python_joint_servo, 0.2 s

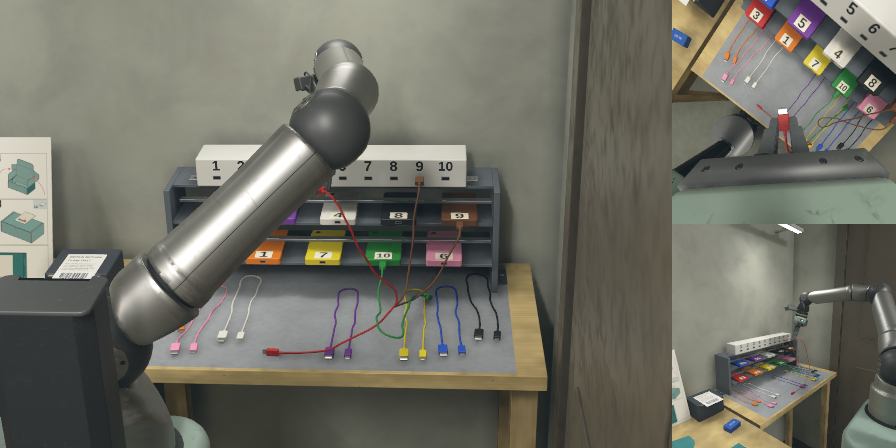R joints 71 51 77 86 -41 70 -37, 580 -209 293, 20 19 -96, 68 -73 0, 15. Torso joints 587. Camera -1127 -412 978, 91 9 -40, 9 -100 -3
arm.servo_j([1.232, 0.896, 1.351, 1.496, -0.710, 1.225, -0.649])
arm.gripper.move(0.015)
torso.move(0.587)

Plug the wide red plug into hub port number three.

arm.servo_j([1.231, 0.850, 1.351, 1.404, -0.678, 1.270, -0.529])
arm.gripper.move(0.000)
torso.move(0.588)
